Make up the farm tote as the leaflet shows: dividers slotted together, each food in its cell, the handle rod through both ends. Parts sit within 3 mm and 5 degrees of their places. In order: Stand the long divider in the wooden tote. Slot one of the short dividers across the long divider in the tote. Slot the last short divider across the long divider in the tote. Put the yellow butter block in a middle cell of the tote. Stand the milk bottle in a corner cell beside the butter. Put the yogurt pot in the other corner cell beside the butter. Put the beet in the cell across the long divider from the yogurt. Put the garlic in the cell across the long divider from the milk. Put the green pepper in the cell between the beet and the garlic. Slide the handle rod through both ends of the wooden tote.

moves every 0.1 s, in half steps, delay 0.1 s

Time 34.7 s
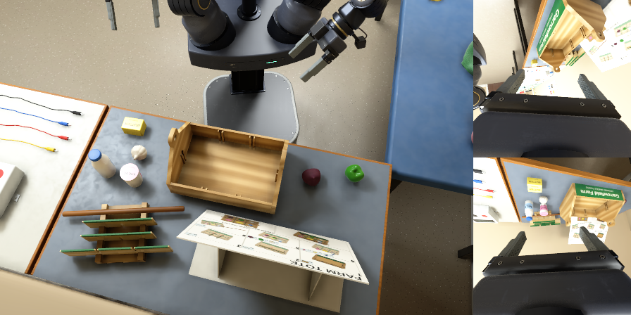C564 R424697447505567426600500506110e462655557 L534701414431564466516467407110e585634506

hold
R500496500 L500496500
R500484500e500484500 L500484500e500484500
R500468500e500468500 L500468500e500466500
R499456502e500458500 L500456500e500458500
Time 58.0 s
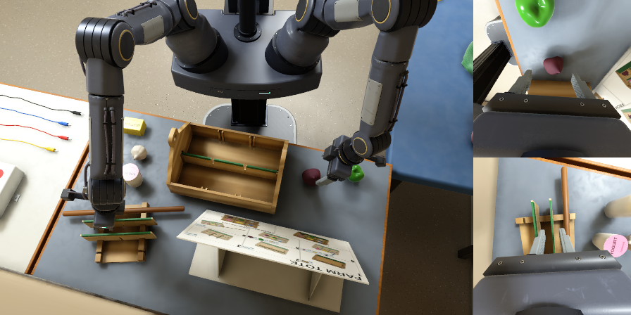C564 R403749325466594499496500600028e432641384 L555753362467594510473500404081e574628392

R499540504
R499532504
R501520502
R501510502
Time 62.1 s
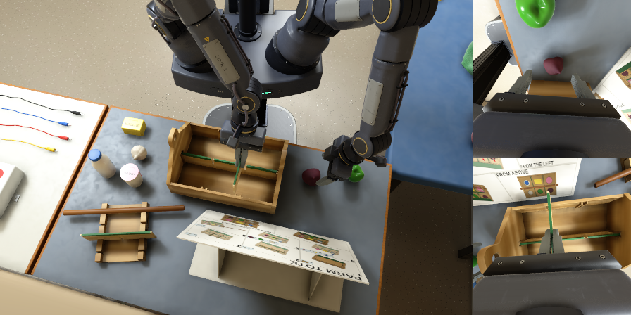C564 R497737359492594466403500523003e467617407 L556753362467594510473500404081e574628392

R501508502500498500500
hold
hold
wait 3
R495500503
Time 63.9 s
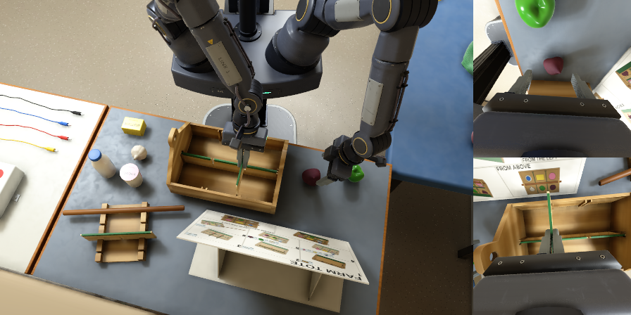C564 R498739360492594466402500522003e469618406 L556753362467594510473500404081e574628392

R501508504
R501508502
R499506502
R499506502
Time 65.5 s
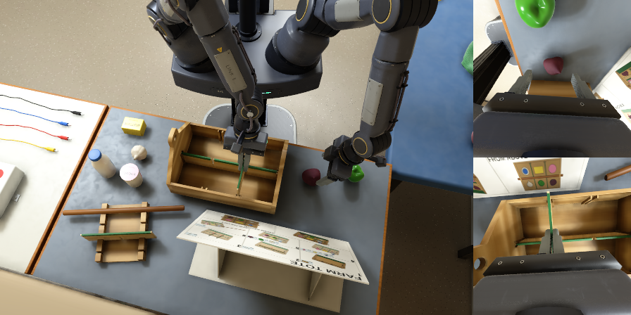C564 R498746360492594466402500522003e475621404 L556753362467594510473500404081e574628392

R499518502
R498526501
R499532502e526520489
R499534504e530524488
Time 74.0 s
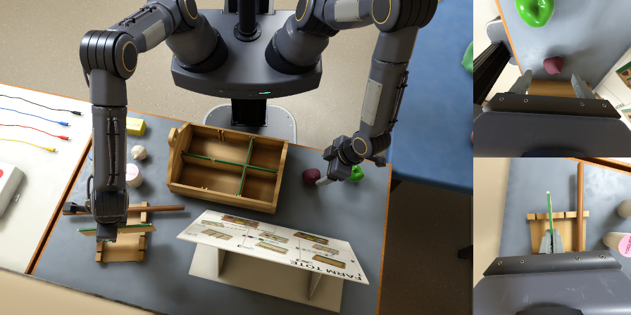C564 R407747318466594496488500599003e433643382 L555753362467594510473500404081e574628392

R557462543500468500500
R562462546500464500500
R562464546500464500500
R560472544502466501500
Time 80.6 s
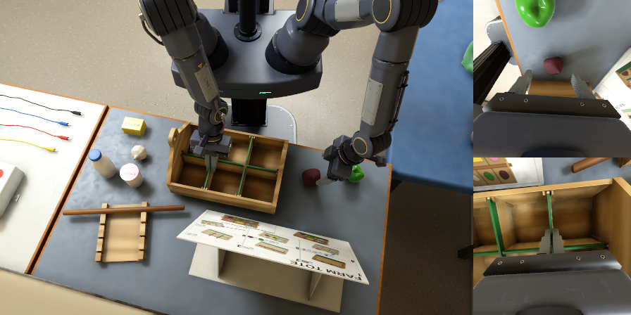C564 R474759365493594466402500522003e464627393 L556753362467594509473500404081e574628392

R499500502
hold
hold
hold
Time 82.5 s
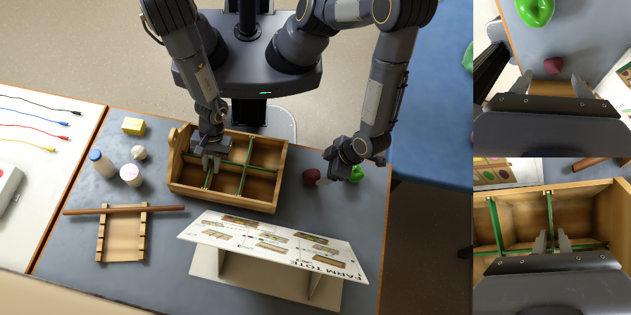C564 R474759365492594466402500522024e465628393 L556753362467594510473500404081e574628392

R498492501
R498478501
R495464503500502500500
R490452506502506499500
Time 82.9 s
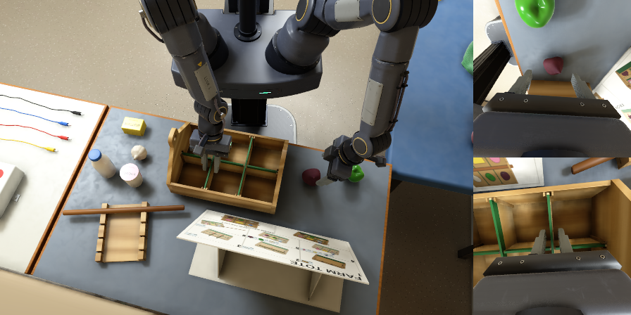C564 R474757365492594466402500522024e465626395 L556753362467594510473500404081e574628392

R491444504503510497500e500454558
R489434501502514492500e438456545
R478420504505522489500e372458543
R469406508510528488500
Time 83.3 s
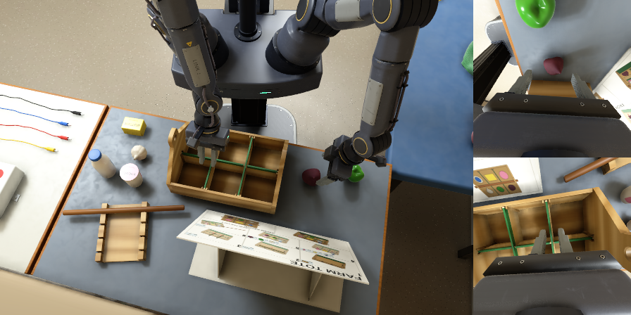C564 R472745366493595468404503529024e461616406 L556753362467594510473500404081e574628392

R466398511510532486500
R465404515510532486540
R457420521510532486540
R444444530511532484540
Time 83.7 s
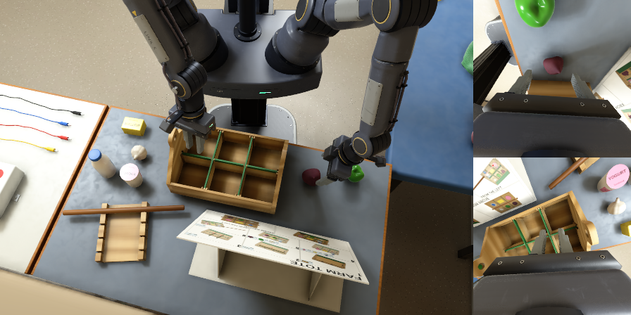C564 R464722368497597477416510553024e431608427 L555753362467594510473500404081e574628392

R425470543511532484540
R415490553510532486530
R407498557510534486500
R407500559510534486500
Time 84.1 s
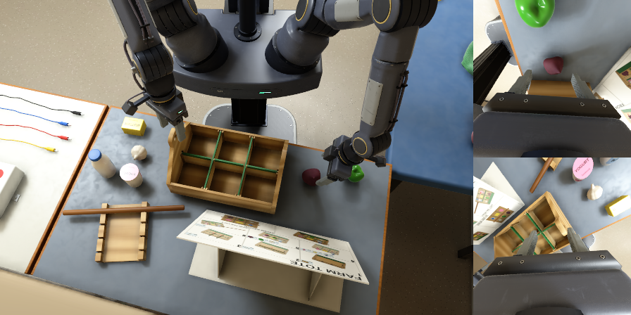C564 R447716377504599484432514572064e423607444 L555753362467594510473500404081e574628392

R409500558510532486500
R407498557510534486500
R409500558512534487500
R412502556512532487500
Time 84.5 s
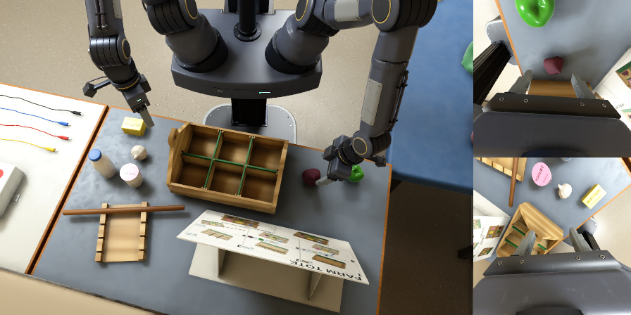C564 R430716388511599489452515586069e422607454 L555753362467594510473500404081e574628392

R419512552510532486500
R429528547510532486500
R449556540510532488500
R468580533510532488500
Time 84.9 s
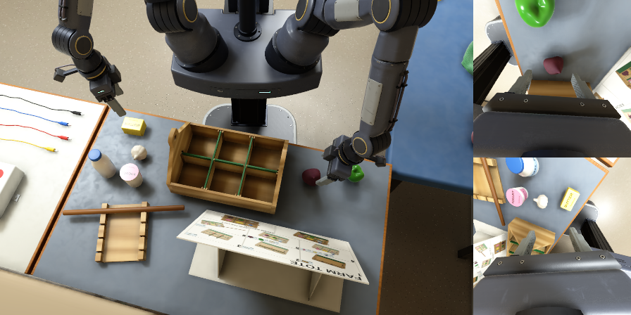C564 R412719399520598493476512596069e422607455 L555753362467594510473500404081e574628392

R479594529510532486500
R484600527510532486500
R485598525510532488500
R488586521507528490500
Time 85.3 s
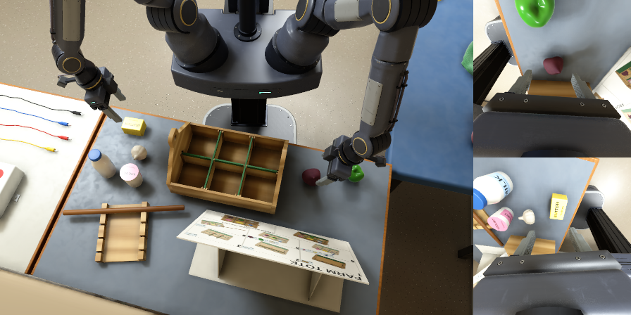C564 R406742406529595495504504600069e410616430 L555753362467594510473500404081e574628392

R493570519504520493500
R495546511503512497500
R499524504
R501510502
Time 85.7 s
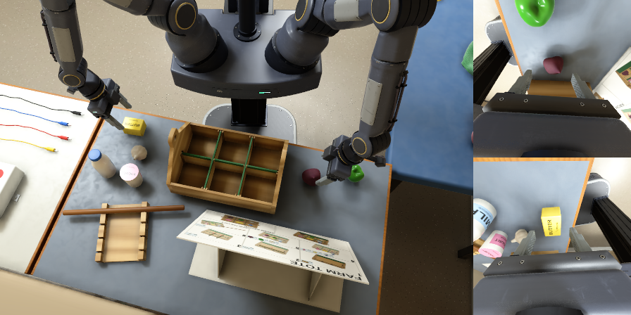C564 R404755409534594494518500598069e401625423 L555753362467594509473500404081e574628392

R502502501
hold
hold
hold
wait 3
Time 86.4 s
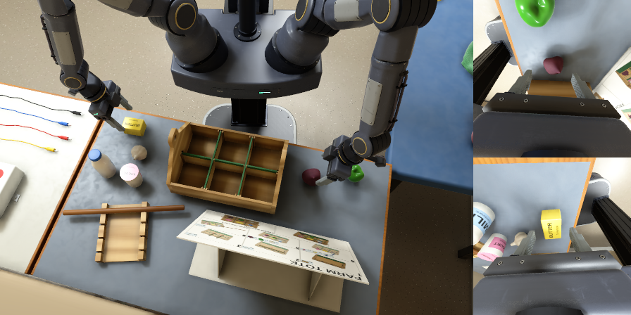C564 R404756409533594494518500598069e401625423 L555753362467594510473500404081e574628392

hold
R506508502
R510518501
R513530497
R515538498500500500497
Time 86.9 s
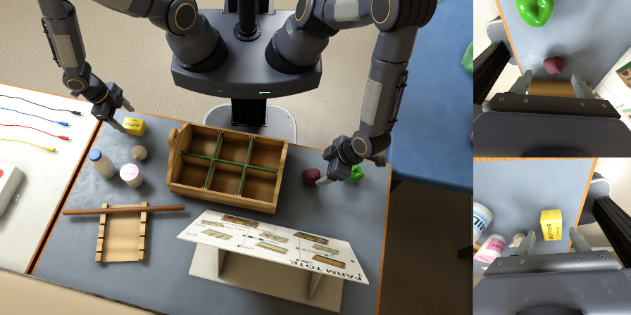C564 R406759409533594494517500598069e400626422 L555753362467594510473500404081e574628392

R515538498
R511530499
R506518500500500500497
R506510502
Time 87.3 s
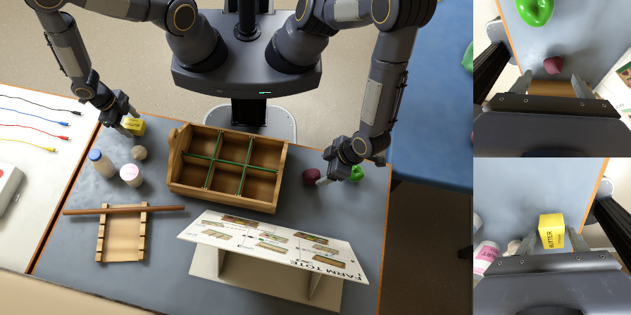C564 R408767408534594494518500598063e395633418 L555753362467594510473500404081e574628392

R504504501498500499497
hold
R499498502500500500497
hold
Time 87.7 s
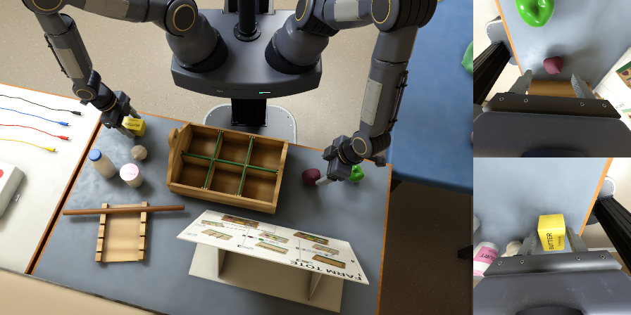C564 R409768408534594494518500598057e394635418 L555753362467594510473500404081e574628392

R501498502500500500497
hold
R501498502500500500497
hold
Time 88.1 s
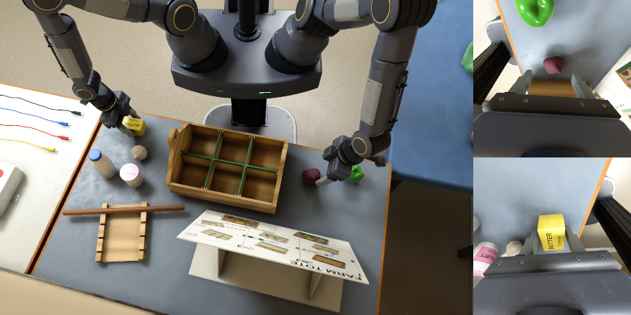C564 R409767408534594494518500598052e394634418 L555753362467594510473500404081e574628392

R500500500500500500497
hold
R501498502500500500497
R501498502
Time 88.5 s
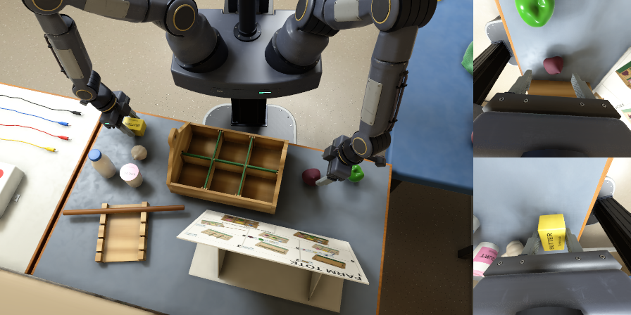C564 R409768408534594494518500598046e394635418 L555753362467594510473500404081e574628392

R501498502500500500497
hold
R500500500500500500497
hold
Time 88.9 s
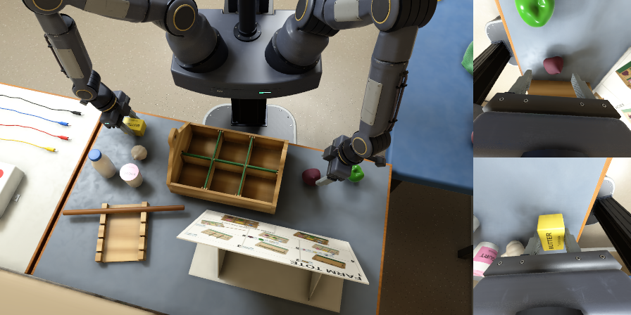C564 R409767408534594494518500598043e394634418 L555753362467594510473500404081e574628392

hold
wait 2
R501490502
R502478499
R506460485
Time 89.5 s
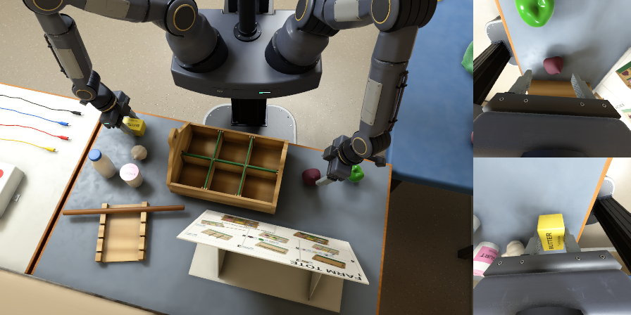C564 R409767408534594494518500598043e395634418 L555753362467594510473500404081e574628392

R509446467
R515438446
R519436431500502500500
R522436423
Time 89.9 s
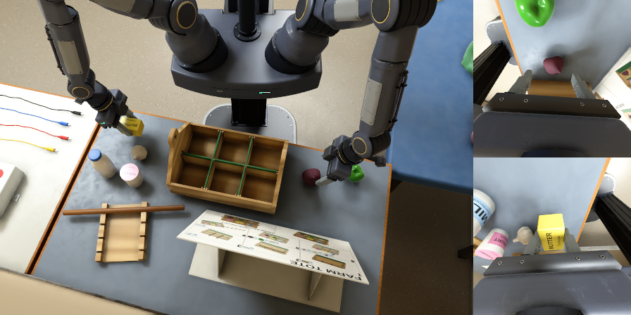C564 R411756400534594494517500598043e404625418 L555753362467594510473500404081e574628392

R523432419
R524436424
R524436422
R534446424498502499500
